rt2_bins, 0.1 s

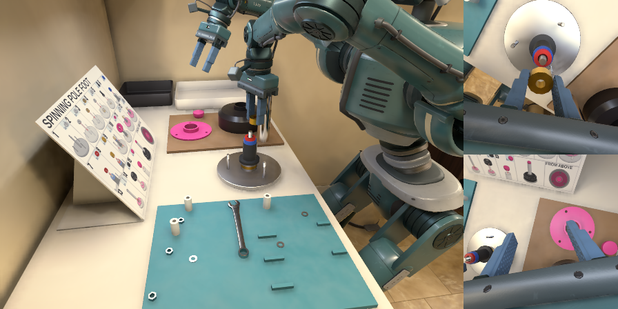R 476 -300 266, 46 21 -86, 42 -91 0, 71. L 344 -103 170, 1 1 -100, 41 -91 -1, 33. Base. Camera 517 580 477, -14 -85 -52, -99 16 0

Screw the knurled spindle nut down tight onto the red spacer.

0 128 128 128 128 128 128 90 132 129 123 128 128 128 252 128 128 128
